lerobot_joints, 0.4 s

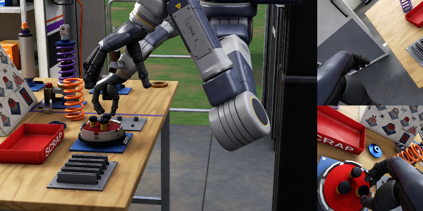R joints 39 74 -105 111 32 -87 99, 463 -137 102, 0 -1 -100, 94 -33 0, 29, tips 15 26 125, 24 69 126, 6 69 125, -10 40 66, -21 39 60. L joints -86 -66 144 126 86 -112 16, 305 369 328, 0 0 -100, -100 0 0, 96, tips 15 12 123, 21 -106 124, 4 -106 125, -13 -107 122, -28 -104 102. Torso joints 562. Base. Camera 61 1433 603, 14 -95 -29, -99 -15 -1
{"right_j1.pos": 38.7, "right_j2.pos": 73.8, "right_j3.pos": -105.2, "right_j4.pos": 110.8, "right_j5.pos": 32.2, "right_j6.pos": -87.1, "right_j7.pos": 98.7, "right_grip.pos": 30, "right_thumb_x.pos": 15.1, "right_thumb_y.pos": 25.8, "right_thumb_z.pos": 124.6, "right_index_x.pos": 23.8, "right_index_y.pos": 69.2, "right_index_z.pos": 125.6, "right_middle_x.pos": 6.2, "right_middle_y.pos": 69.4, "right_middle_z.pos": 125.3, "right_ring_x.pos": -9.8, "right_ring_y.pos": 39.9, "right_ring_z.pos": 65.9, "right_little_x.pos": -21.3, "right_little_y.pos": 38.8, "right_little_z.pos": 59.6, "left_j1.pos": -85.8, "left_j2.pos": -66.3, "left_j3.pos": 144.4, "left_j4.pos": 126.4, "left_j5.pos": 85.7, "left_j6.pos": -112.1, "left_j7.pos": 15.5, "left_grip.pos": 100, "left_thumb_x.pos": 15.0, "left_thumb_y.pos": 12.0, "left_thumb_z.pos": 123.1, "left_index_x.pos": 21.1, "left_index_y.pos": -105.7, "left_index_z.pos": 124.2, "left_middle_x.pos": 4.0, "left_middle_y.pos": -106.2, "left_middle_z.pos": 125.3, "left_ring_x.pos": -12.5, "left_ring_y.pos": -106.9, "left_ring_z.pos": 121.5, "left_little_x.pos": -28.1, "left_little_y.pos": -104.4, "left_little_z.pos": 102.2, "t1.pos": 562.0, "forward.pos": 0.0, "left.pos": 0.0, "turn_left.pos": 0.0}

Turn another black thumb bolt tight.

{"right_j1.pos": 38.5, "right_j2.pos": 72.8, "right_j3.pos": -107.3, "right_j4.pos": 109.7, "right_j5.pos": 30.6, "right_j6.pos": -85.7, "right_j7.pos": 100.0, "right_grip.pos": 32, "right_thumb_x.pos": 15.2, "right_thumb_y.pos": 24.5, "right_thumb_z.pos": 124.9, "right_index_x.pos": 23.6, "right_index_y.pos": 68.8, "right_index_z.pos": 125.4, "right_middle_x.pos": 6.2, "right_middle_y.pos": 69.5, "right_middle_z.pos": 125.0, "right_ring_x.pos": -9.9, "right_ring_y.pos": 40.3, "right_ring_z.pos": 65.9, "right_little_x.pos": -21.0, "right_little_y.pos": 38.5, "right_little_z.pos": 59.4, "left_j1.pos": -85.9, "left_j2.pos": -66.5, "left_j3.pos": 144.5, "left_j4.pos": 126.3, "left_j5.pos": 85.8, "left_j6.pos": -112.1, "left_j7.pos": 15.6, "left_grip.pos": 100, "left_thumb_x.pos": 15.0, "left_thumb_y.pos": 12.0, "left_thumb_z.pos": 123.1, "left_index_x.pos": 21.1, "left_index_y.pos": -105.7, "left_index_z.pos": 124.2, "left_middle_x.pos": 4.0, "left_middle_y.pos": -106.2, "left_middle_z.pos": 125.3, "left_ring_x.pos": -12.5, "left_ring_y.pos": -106.9, "left_ring_z.pos": 121.5, "left_little_x.pos": -28.1, "left_little_y.pos": -104.4, "left_little_z.pos": 102.2, "t1.pos": 561.5, "forward.pos": 0.0, "left.pos": 0.0, "turn_left.pos": 0.0}
